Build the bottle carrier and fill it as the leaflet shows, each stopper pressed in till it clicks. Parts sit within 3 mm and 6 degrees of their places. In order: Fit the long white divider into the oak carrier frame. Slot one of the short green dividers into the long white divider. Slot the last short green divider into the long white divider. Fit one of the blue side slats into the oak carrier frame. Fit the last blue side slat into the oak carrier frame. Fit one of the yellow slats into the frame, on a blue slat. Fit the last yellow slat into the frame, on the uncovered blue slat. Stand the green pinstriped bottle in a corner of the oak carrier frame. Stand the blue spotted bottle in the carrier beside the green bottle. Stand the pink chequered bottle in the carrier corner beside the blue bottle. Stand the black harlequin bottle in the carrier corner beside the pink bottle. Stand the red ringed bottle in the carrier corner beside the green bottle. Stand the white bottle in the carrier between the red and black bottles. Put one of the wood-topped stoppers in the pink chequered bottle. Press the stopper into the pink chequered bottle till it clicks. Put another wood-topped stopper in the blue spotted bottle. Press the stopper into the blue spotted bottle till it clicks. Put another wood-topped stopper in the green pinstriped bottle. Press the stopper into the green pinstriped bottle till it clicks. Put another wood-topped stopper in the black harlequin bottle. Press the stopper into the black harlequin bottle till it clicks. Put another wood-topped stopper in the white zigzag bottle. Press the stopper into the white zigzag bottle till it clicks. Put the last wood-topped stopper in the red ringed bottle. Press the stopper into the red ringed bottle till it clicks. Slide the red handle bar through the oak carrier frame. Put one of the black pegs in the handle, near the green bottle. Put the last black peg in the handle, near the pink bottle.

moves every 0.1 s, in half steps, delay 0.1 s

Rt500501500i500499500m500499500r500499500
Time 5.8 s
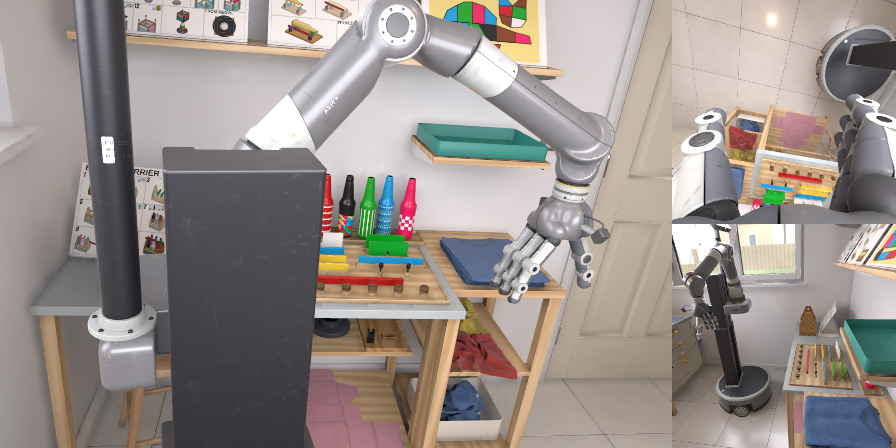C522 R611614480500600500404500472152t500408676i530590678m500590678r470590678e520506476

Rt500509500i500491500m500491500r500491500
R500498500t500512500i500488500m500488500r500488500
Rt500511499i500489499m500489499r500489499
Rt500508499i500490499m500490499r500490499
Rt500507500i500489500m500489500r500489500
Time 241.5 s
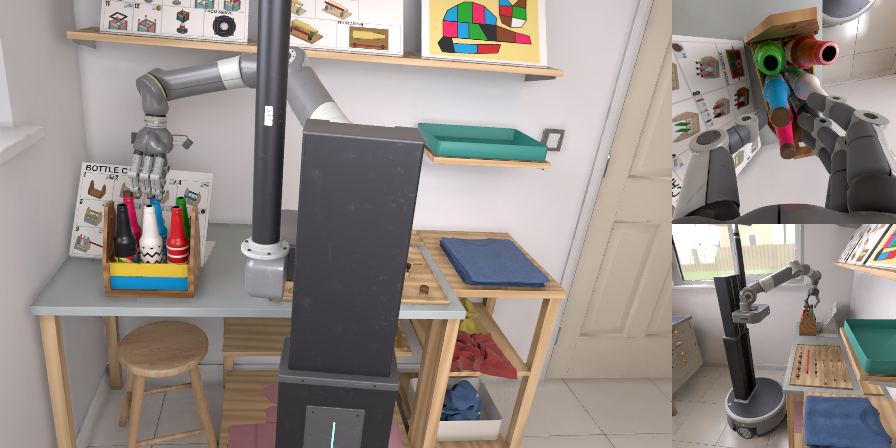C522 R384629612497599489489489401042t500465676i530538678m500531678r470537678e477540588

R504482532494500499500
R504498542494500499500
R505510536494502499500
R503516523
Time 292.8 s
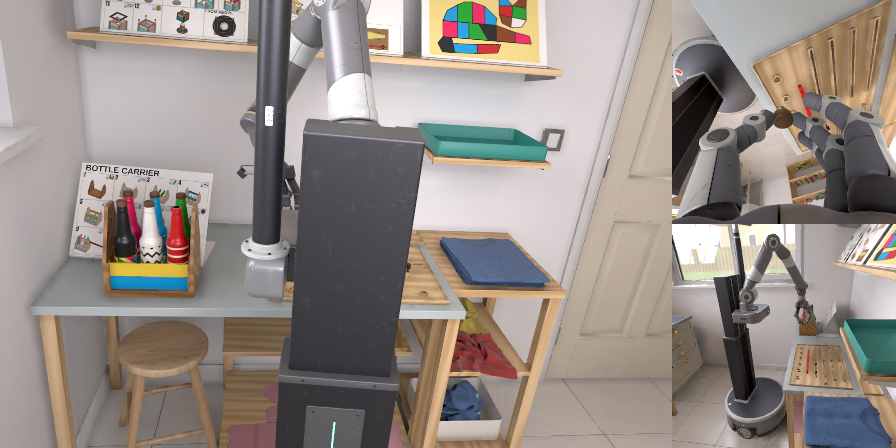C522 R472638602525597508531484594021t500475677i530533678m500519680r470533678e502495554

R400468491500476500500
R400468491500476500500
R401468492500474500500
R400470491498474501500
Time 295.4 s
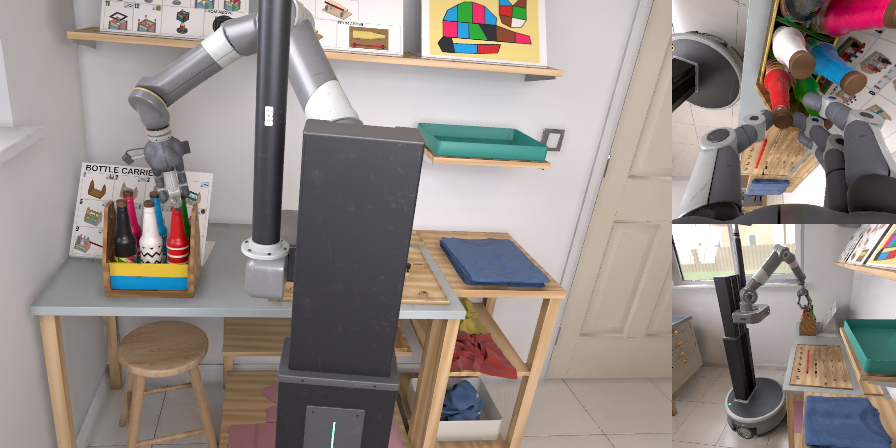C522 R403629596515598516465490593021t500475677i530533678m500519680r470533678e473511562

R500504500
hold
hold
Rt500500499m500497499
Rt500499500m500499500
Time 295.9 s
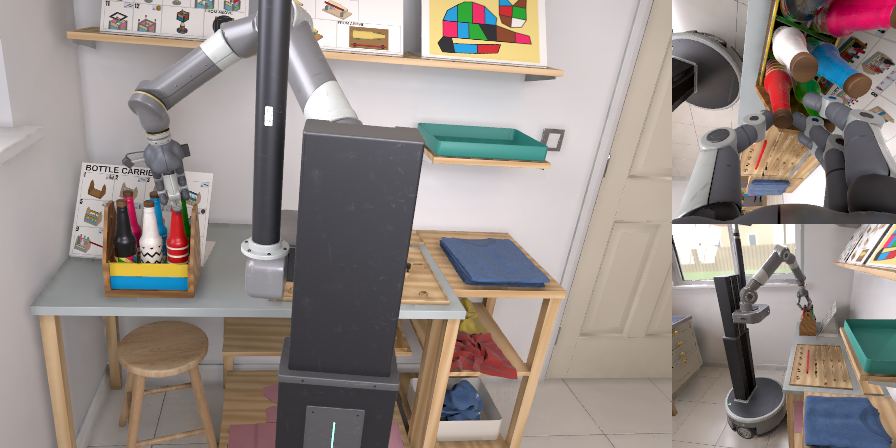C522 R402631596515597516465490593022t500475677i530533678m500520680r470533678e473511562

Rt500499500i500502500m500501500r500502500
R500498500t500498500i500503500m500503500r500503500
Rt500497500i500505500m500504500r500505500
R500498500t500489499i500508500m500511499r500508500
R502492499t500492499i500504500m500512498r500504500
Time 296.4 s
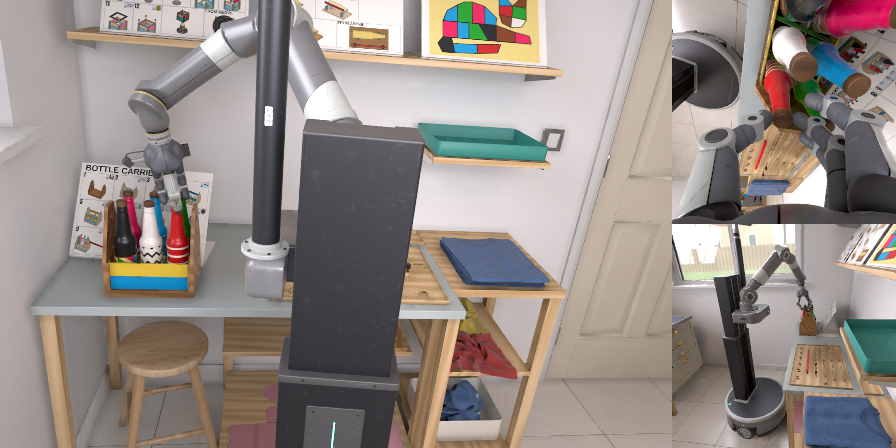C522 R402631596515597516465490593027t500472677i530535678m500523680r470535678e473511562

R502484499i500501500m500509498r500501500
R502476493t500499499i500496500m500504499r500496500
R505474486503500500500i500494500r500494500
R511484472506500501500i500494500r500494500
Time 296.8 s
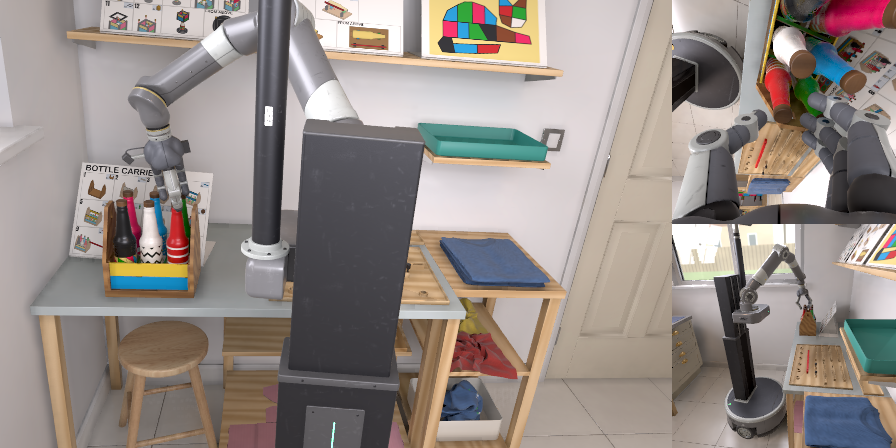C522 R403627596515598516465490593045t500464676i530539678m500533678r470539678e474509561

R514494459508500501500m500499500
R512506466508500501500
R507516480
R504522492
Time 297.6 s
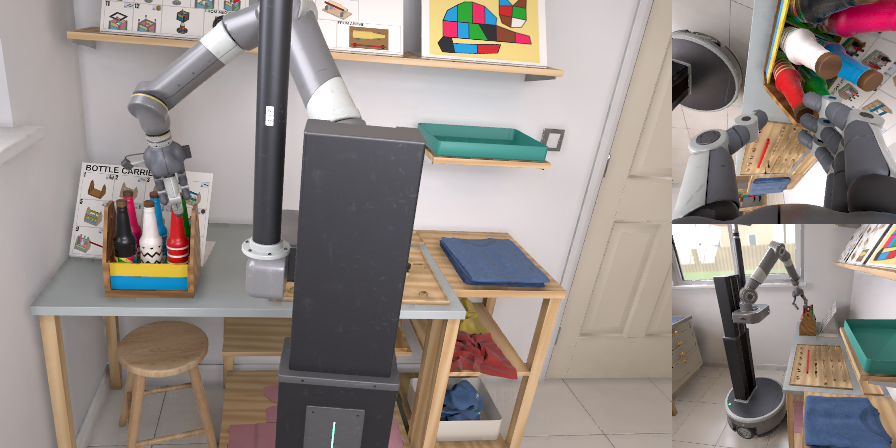C522 R405628588513596524465481592045t500465676i530533678m500533676r470533678e475505555

R504534499m500500504
hold
Rm500499505
R506528501t500504500i500496500m500501505r500496500
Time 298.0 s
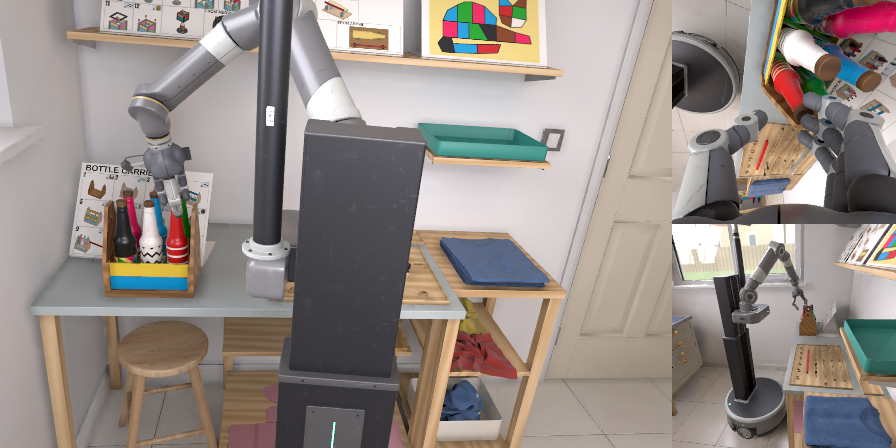C522 R405629588512596526466479592045t500465676i530533678m500533675r470533678e474505555

R506510501t500510500i500490500m500492504r500490500
R506486501491498494500t500506500i500495500m500492503r500495500
R504466502492494496500t500505500i500495500m500490501r500495500e521492504
R510452503494486499500t500504500i500496500m500494500r500496500
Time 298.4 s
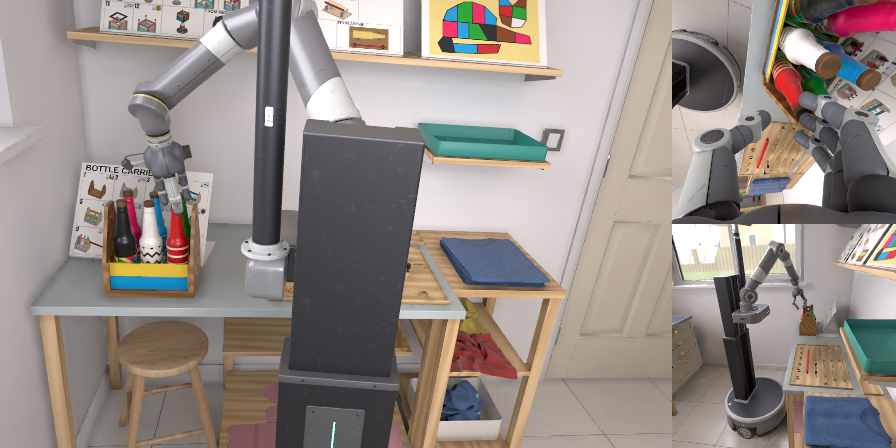C522 R405627588513596524465481592035t500471676i530526678m500530678r470526678e476504554

R530462507496468501500t500503499i500498499m500499499r500498499
R551482514496450501500t500510497i500494498m500496498r500494498
R571504521494438502500t500503499i500498499m500498499r500498499
R587522525494434502500t500508498i500496499m500494499r500496499
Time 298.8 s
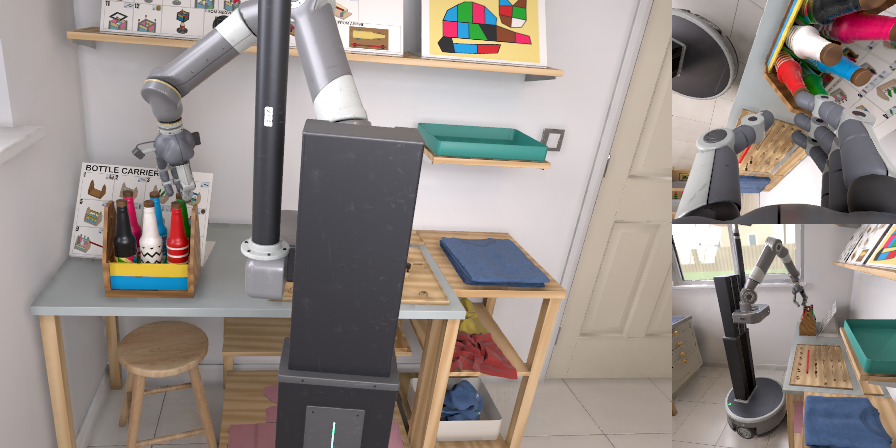C522 R411620589507597524444484581025t500475675i530523677m500524678r470523677e486498552

R592532525493434500500t500497502i500501501m500500501r500501501
R592538525493436500500t500501500i500500501r500500501
R592544528494438499500t500495502i500502501r500502501e560496510
R595546529494440499500t500497501e560504520
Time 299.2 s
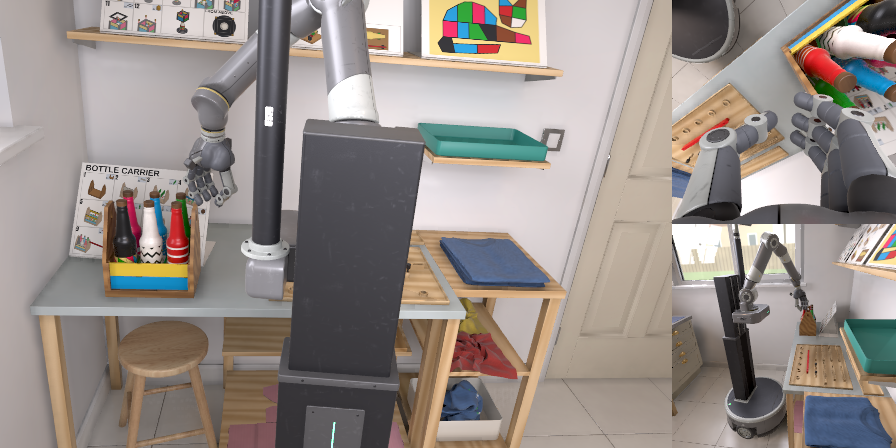C522 R431627595494598520411486544019t500478675i530521677m500521678r470521677e503494551

R593546527494440499500e569514535
R595548529494440499500e579524545
R595550529496440498500e583534550
R593550527498440497500
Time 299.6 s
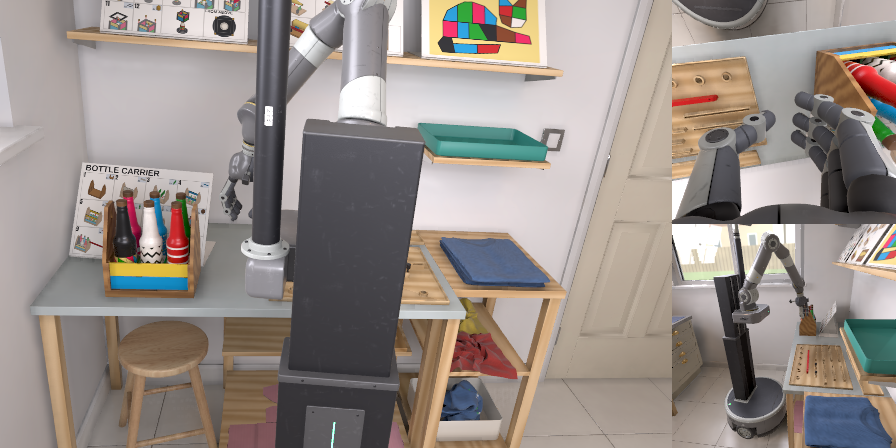C522 R451637601487599511401487499023t500476676i530522678m500522678r470522678e518497558

R593548527496440495500
R593550527496440495500
R592550528496440495500
R589550528498440494500
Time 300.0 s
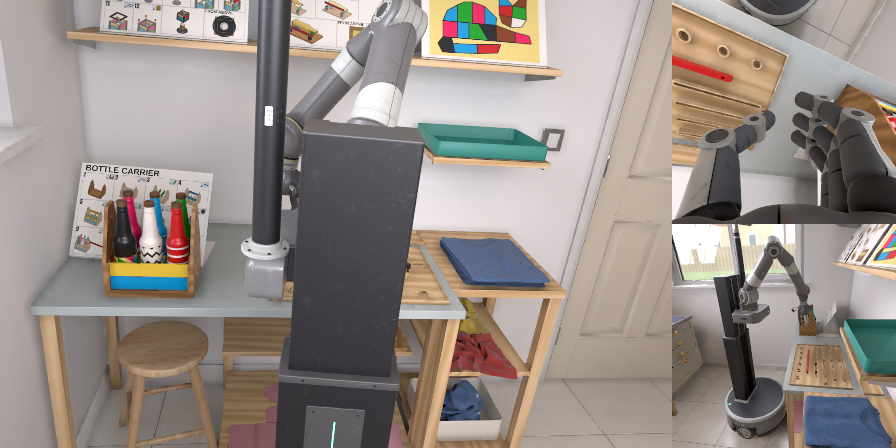C522 R472648606486599502412489455023t500476676i530522678m500522678r470522678e538507568

R588550526499440496500
R588552526499438496500
R591554527501438494500
R588556526502438493500
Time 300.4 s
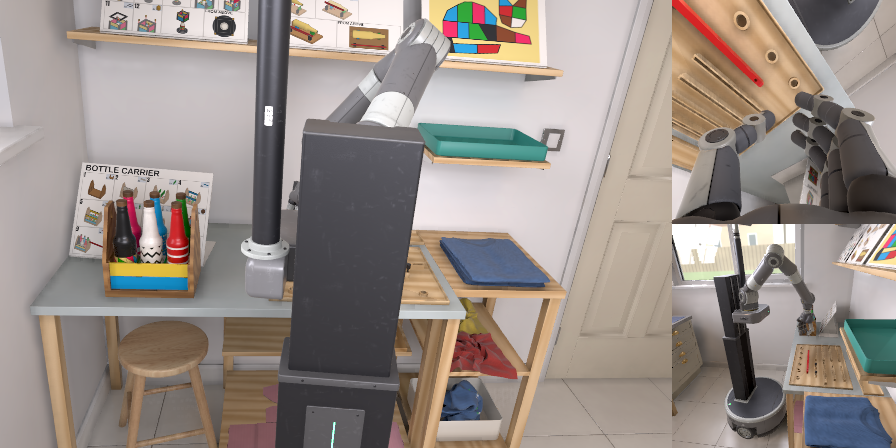C522 R492659612490599495442490419023t500476676i530522678m500522678r470522678e553519573

R581562524502436493500
R575564523502434493500
R557564519502442493500e517548522
R534558512504454495500e507542522
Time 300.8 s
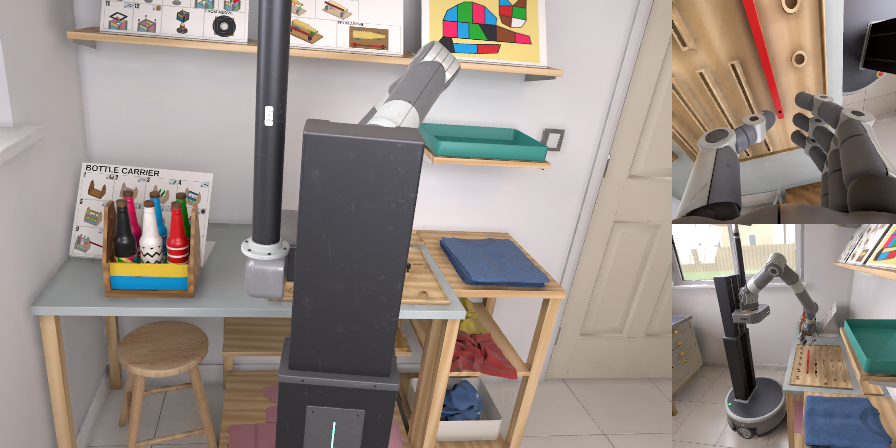C522 R511673617497600492487492401023t500476676i530522678m500522678r470522678e560530578

R516538505503474498500e498522517
R502512503502492499500
R500502500
hold
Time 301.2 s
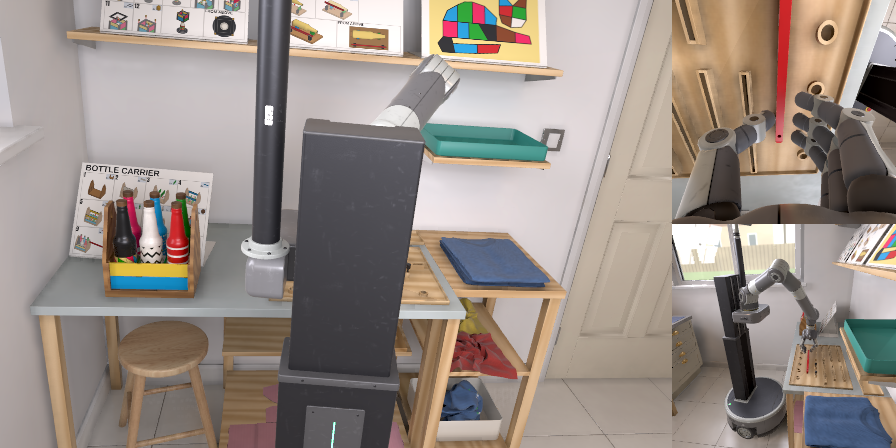C522 R516682619500600493509493401023t500476676i530522678m500522678r470522678e562536581

hold
R498512501t500503500i500498500m500497500r500498500
R497526502502500499500t500505500i500496500m500496500r500496500
R497534502m500496500
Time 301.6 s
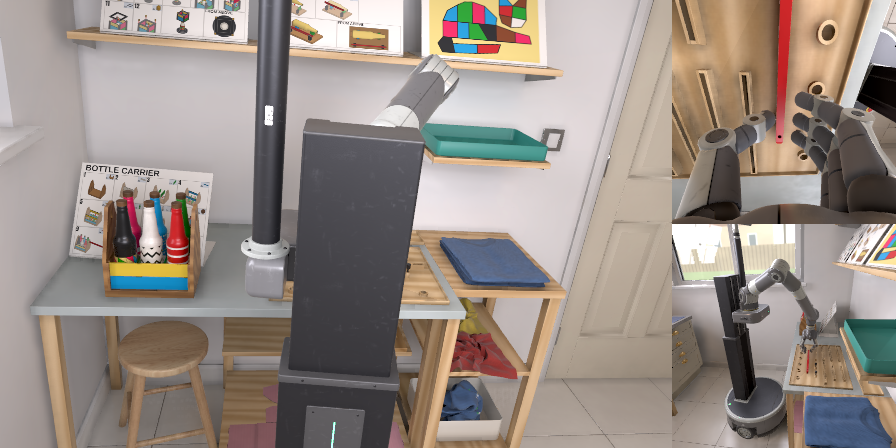C522 R516683619500600493509493401022t500476676i530522678m500522678r470522678e561537582

R498532501503500500500t500505500i500496500m500496500r500496500
R500530500t500504500i500496500m500496500r500496500
R500526500t500504500i500496500m500496500r500496500
R498516501t500499500i500496500m500495500r500496500
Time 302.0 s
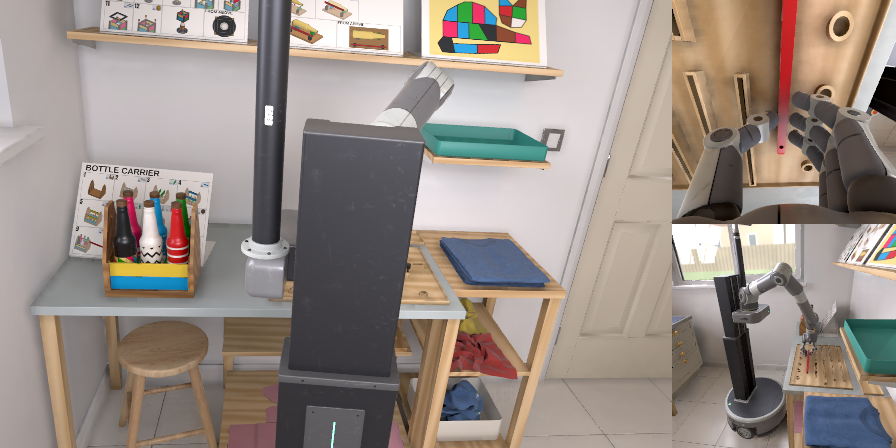C522 R516690620501600495509494401012t500481676i530518678m500517678r470517678e560542585

Rt500501500i500501500m500499500r500501500
Rt500512495i500495498m500494498r500495498
Rt500524489i500490496m500490495r500490496
Rt500530484i500485494m500485493r500485494
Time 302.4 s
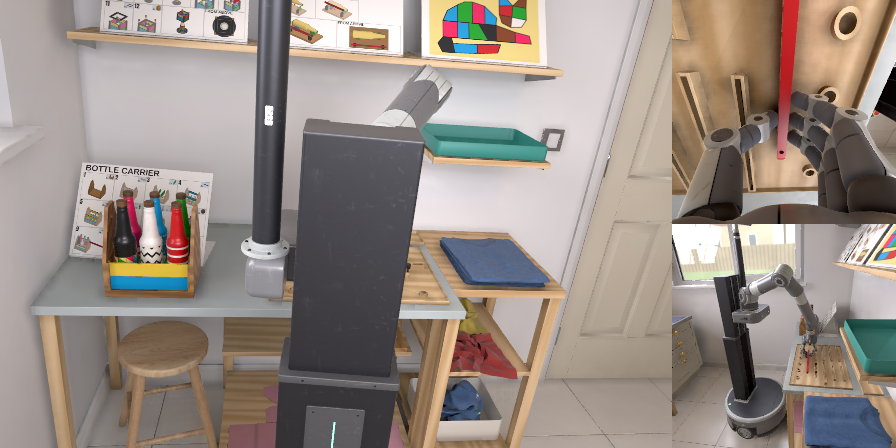C522 R516692620501600495509495401011t500482676i530516678m500516678r470516678e559543586

Ri500485494m500484493r500485494
R500498500i500484493m500483493r500484493
R500490500t500527486
R500478500r500484494
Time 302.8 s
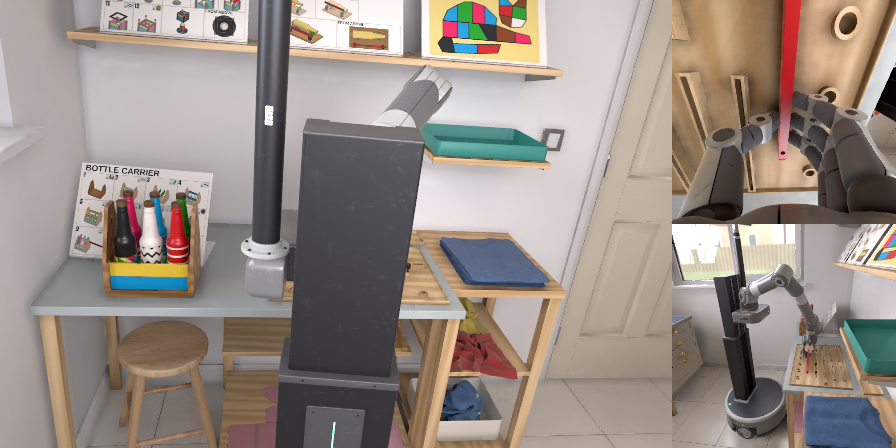C522 R516692620500600495509495401007t500485675i530516678m500516678r470515677e560543586

R502464499i500484494
R499454498500504500500
R497448500500524500500e507468477
R493448498497546500500
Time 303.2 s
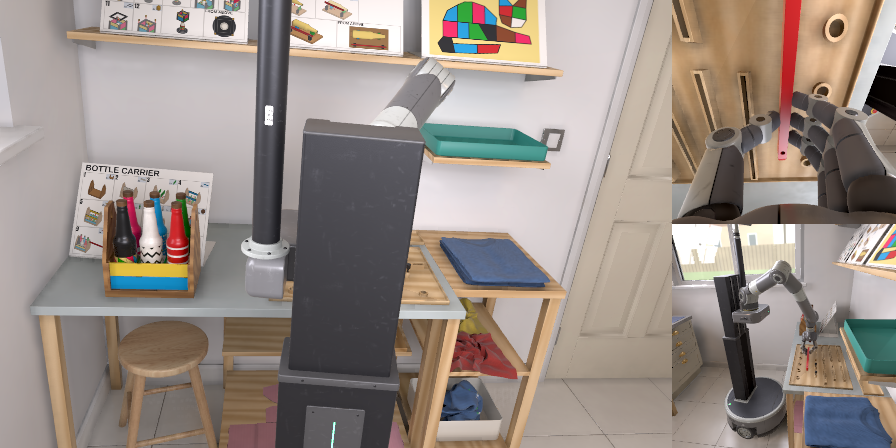C522 R516685620500600495508495400007t500485675i530516678m500515678r470515677e560537583

R488452497498558501500
R480458497500564500500
R478462494500566500500
R476462495498566501500
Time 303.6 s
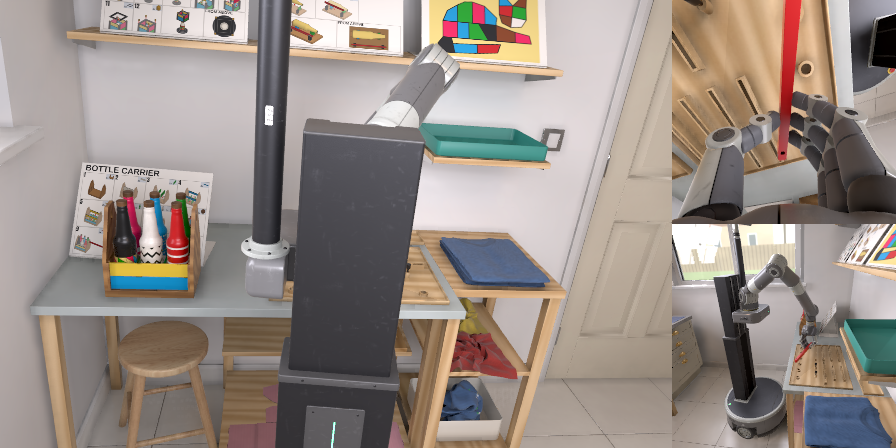C522 R513674619498600495466495406007t500485675i530516678m500515678r470515677e560529578

R476464495498568501500
R475466494500566500500e481470485
R472468493500566500500
R472468493498566501500
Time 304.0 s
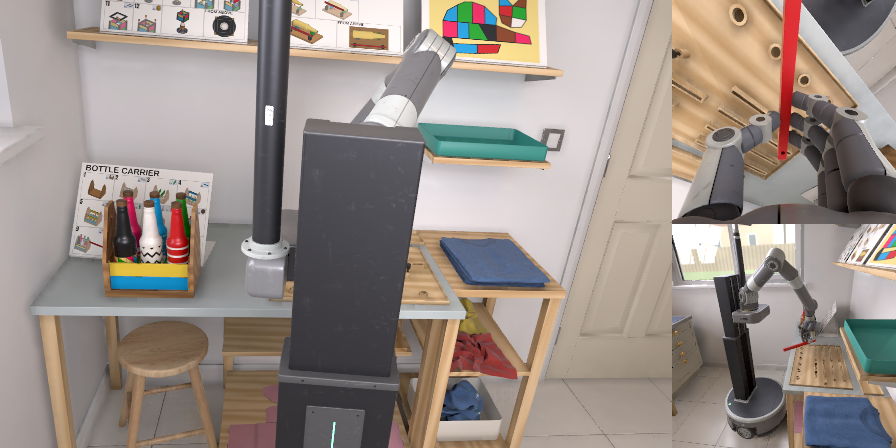C522 R507666618495600497424495435007t500485675i530516678m500515678r470515677e555522574

R471470495498566501500
R471470495500566500500
R470470493500566500500
R470470493498566501500
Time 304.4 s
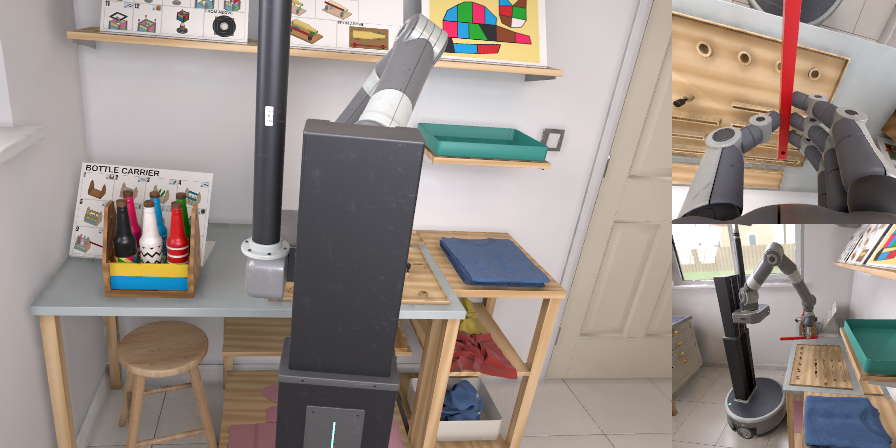C522 R501659617494600500402494482007t500485675i530516678m500515678r470515677e548514571

R468472494498566501500
R468474494498566501500
R467474493498566501500e460474483
R467474493500566500500e460474483
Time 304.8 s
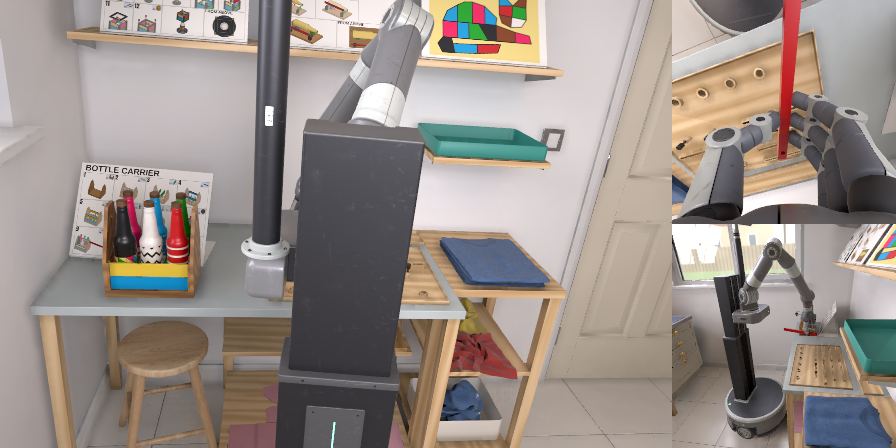C522 R494653616494600502406494533007t500485675i530516678m500515678r470515677e538507567

R465474494500566500500
R462476493498566501500
R461478495498566501500
R461480495500566500500
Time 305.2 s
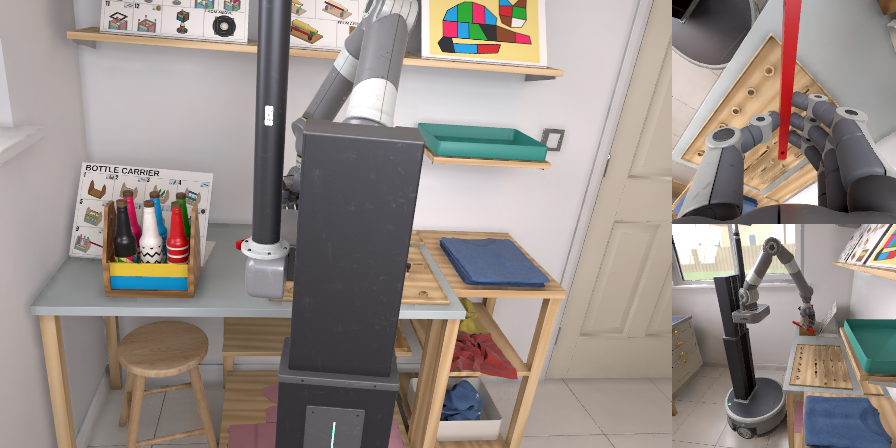C522 R486647614496600505435494575007t500485675i530516678m500515678r470515677e528501563

R457482493500564500500
R455486494500560500500
R459492496500544500500
R468496497500524500500
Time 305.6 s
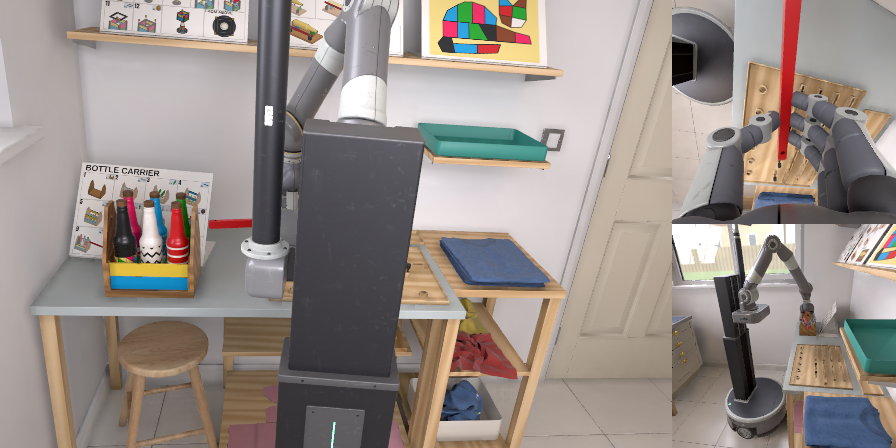C522 R476643613499600506479494597007t500485675i530516678m500515678r470515677e517498560

R480498497500510500500
hold
hold
R500500500
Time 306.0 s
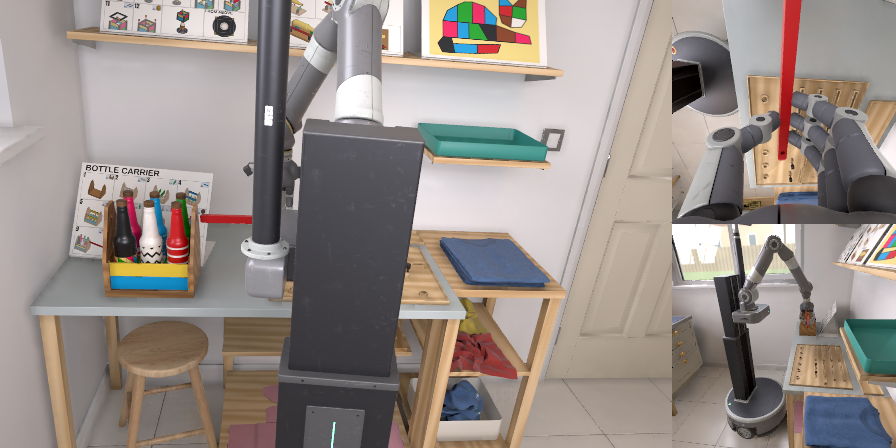C522 R472643612500600506490494599007t500485675i530516678m500515678r470515677e513498560

hold
hold
R498500497505500504500
R494500495509500506500
R490500493507500502500
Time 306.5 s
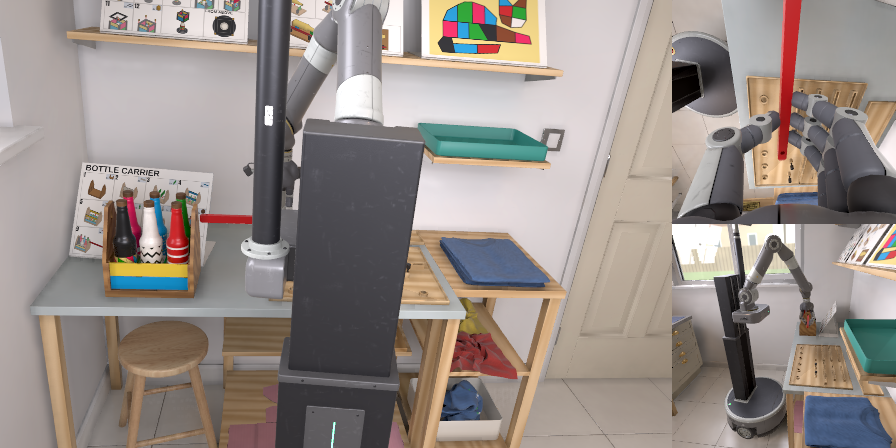C522 R471643612499600508490492599007t500485675i530516678m500515678r470515677e513497559

R485500496504500502500
R483500498
R480500497
R478500497
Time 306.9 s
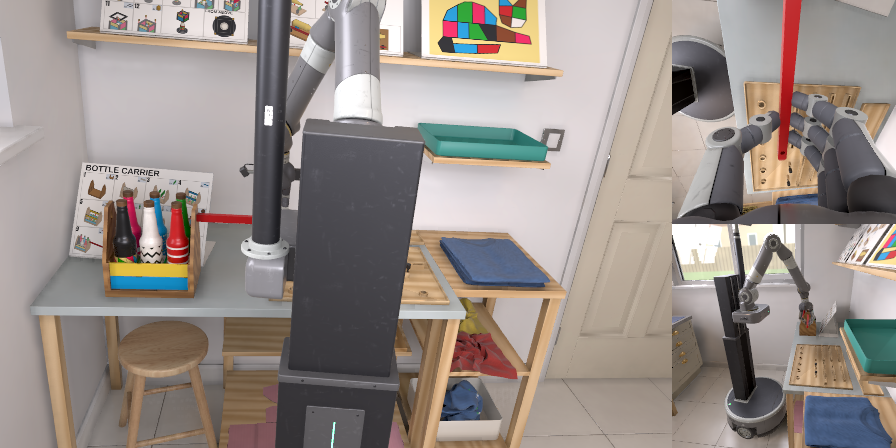C522 R468643611497599512490488599007t500485675i530516678m500515678r470515677e511497558

R473500498t500526487i500484493m500482492
R459500496
R442498494500500500500e473510511
R431498492e468512511
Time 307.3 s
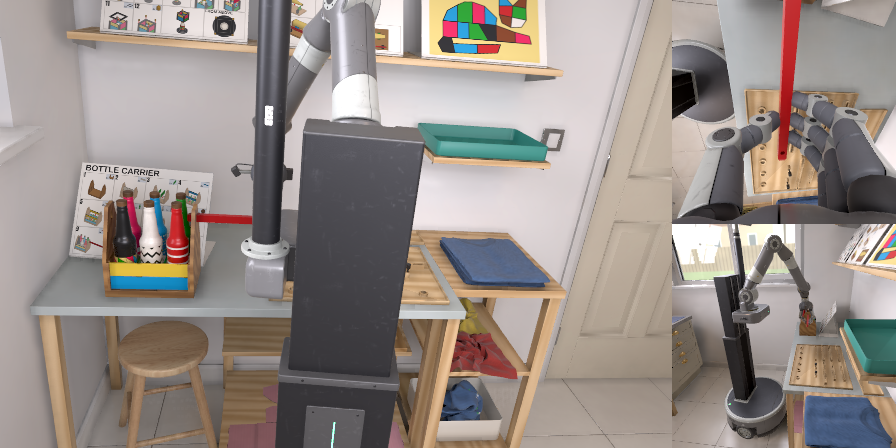C522 R461643611497599512490488599007t500484675i530516678m500515678r470515677e507498559

R427500493e466514511
R428500492e463514511
R430498493e464514509
R432500494e464514509
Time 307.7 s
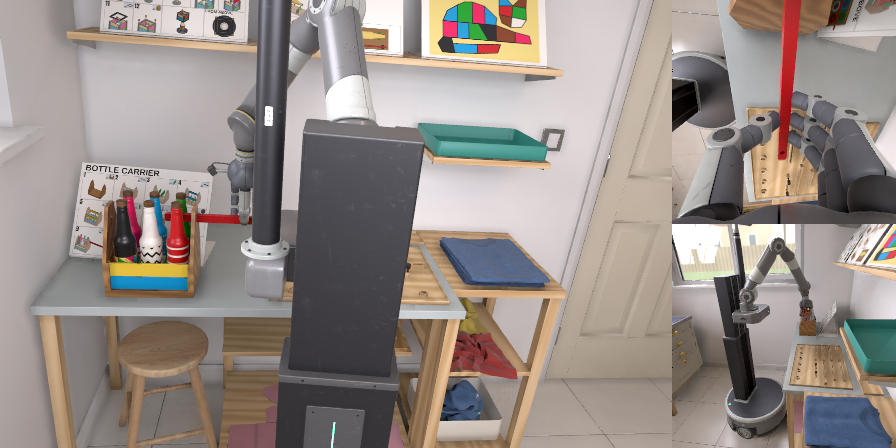C522 R446643609498599511490488599007t500484675i530515677m500515678r470515677e499500562

R440500493e469514509
R455500494
R474500495
R487500500
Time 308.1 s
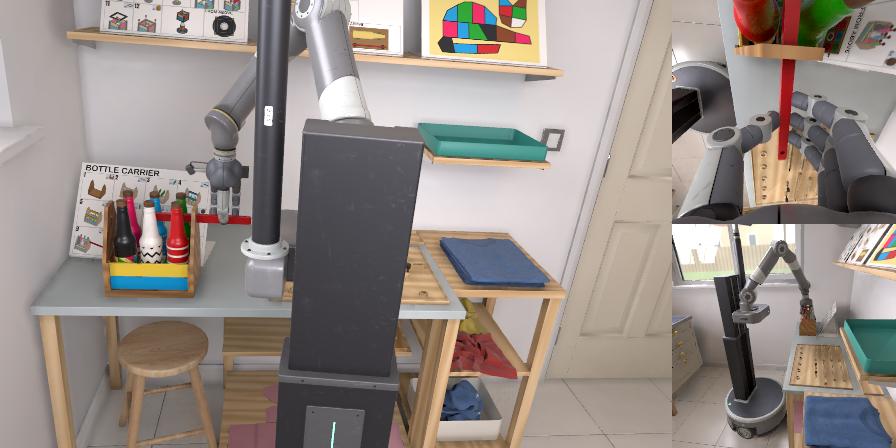C522 R432644608498599511490489599007t500484675i530515677m500515678r470515677e492503563

hold
R500500500
hold
hold
Rt500514494i500492497m500491496r500492497
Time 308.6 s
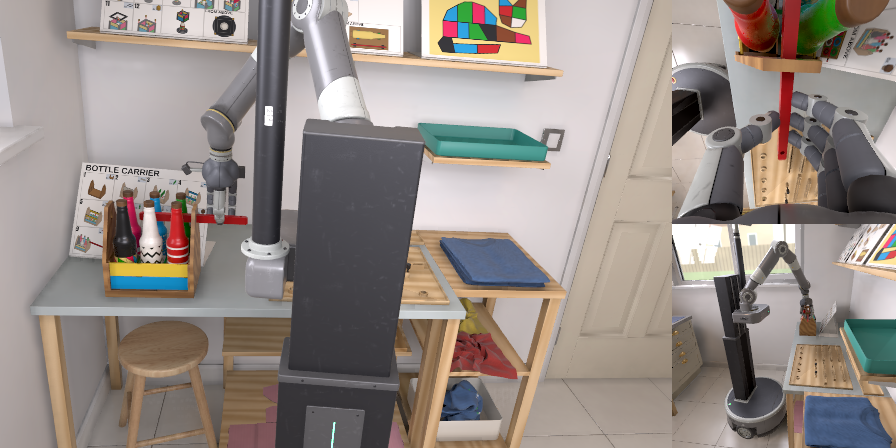C522 R431644608497599512490488599007t500484675i530515677m500515678r470515677e491504564

Rt500501500i500499500m500499500r500499500
Rt500499500i500501500m500501500r500501500
Rt500498500i500503500m500503500r500503500
Rt500497500i500504500m500504500r500504500
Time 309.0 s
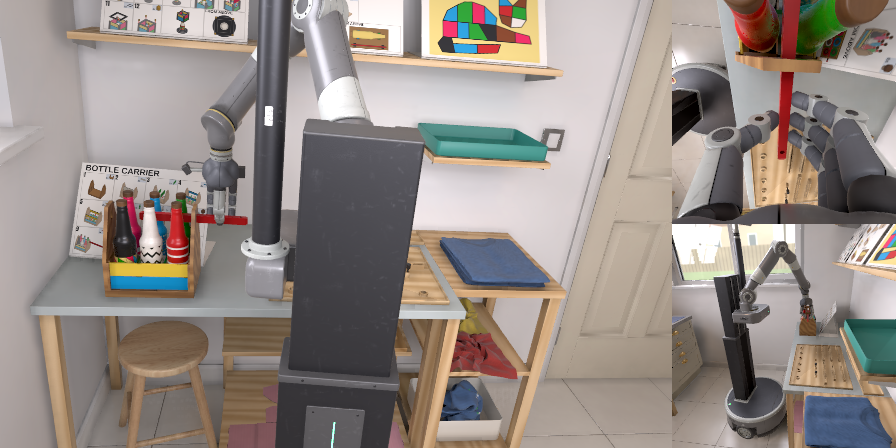C522 R431644608497599512490488599011t500482676i530517678m500517678r470517678e491504564

Rt500492500i500508500m500508500r500508500
Rt500490500i500508500m500508500r500508500
Rt500492500i500506500
hold
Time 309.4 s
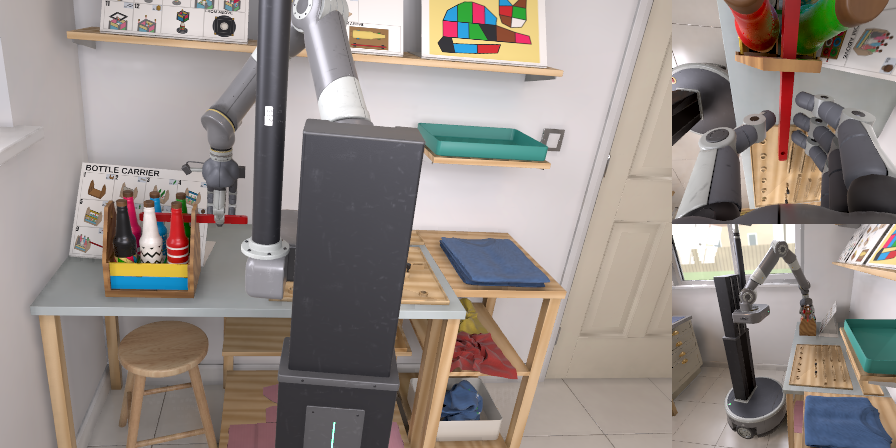C522 R431644608497599512490488599026t500475676i530524678m500524678r470524678e491504564

hold
hold
hold
hold
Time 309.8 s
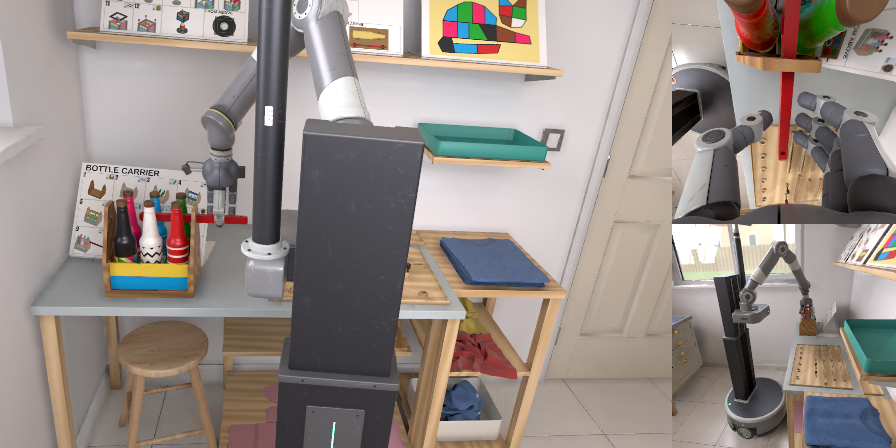C522 R431644608497599512490488599031t500472676i530526678m500526678r470526678e491504564

hold
R511500502499500498500
R529502505497500500500
R544504509494500499500
R550504510494502499500
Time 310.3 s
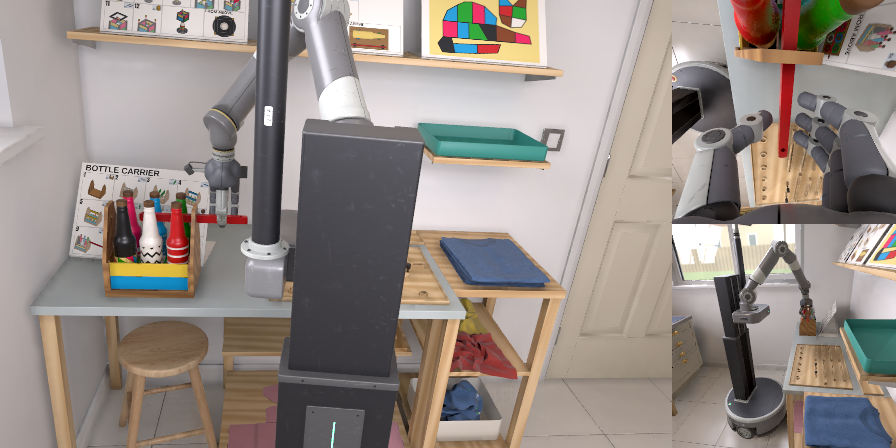C522 R434644608498599511490489599031t500472676i530526678m500526678r470526678e493504564

R550504510494502499500
R546502508494500499500
R535502506494500499500
R518500504
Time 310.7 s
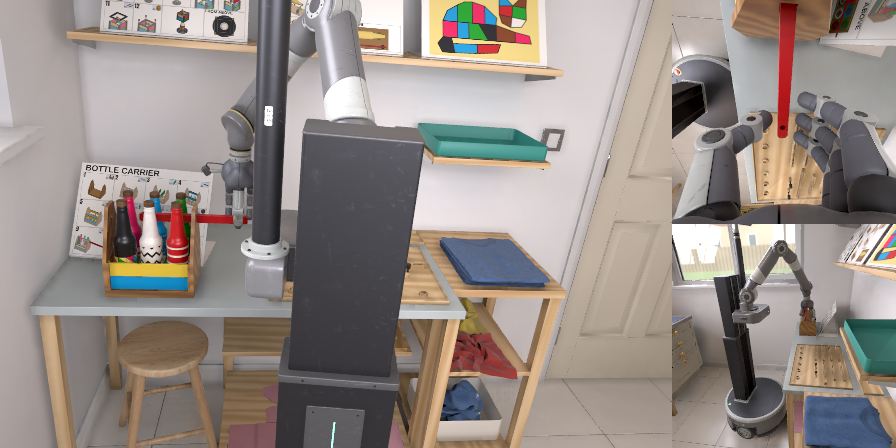C522 R445645610498600506491494599031t500472676i530526678m500526678r470526678e499503565

R505500504
R500500500
hold
hold
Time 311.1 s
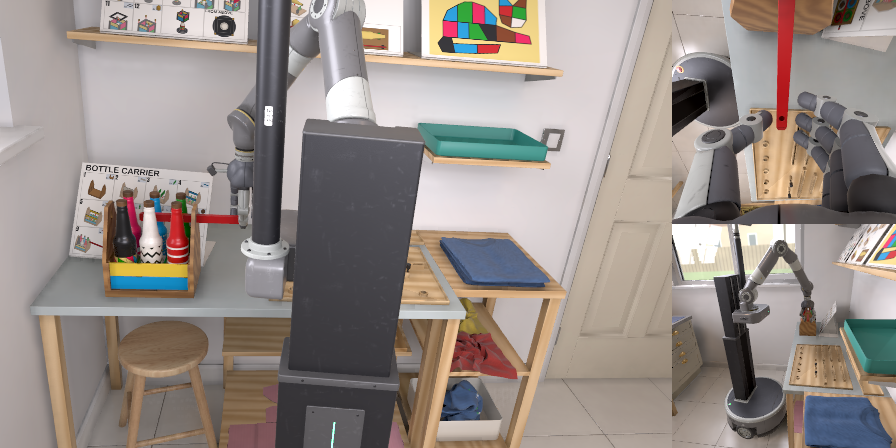C522 R447645610498600505491495599031t500472676i530526678m500526678r470526678e501503566

hold
Rt500509500i500514501m500490500r500514501
Ri500517502r500517502
Ri500517502m500490500r500517502
Ri500516500m500489498r500516500
Ri500515499m500491498r500515499
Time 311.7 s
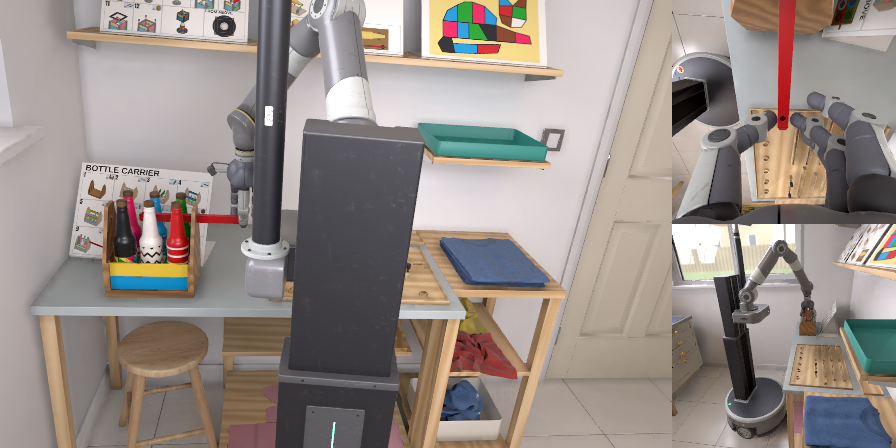C522 R447645610499600505491495599015t500479676i530541680m500517678r470541680e501503566

Rt500502500i500514499m500490498r500514499
Rt500503500i500511498m500488497r500511498
Rt500505500i500507499m500488497r500507499
Rt500507499m500486495
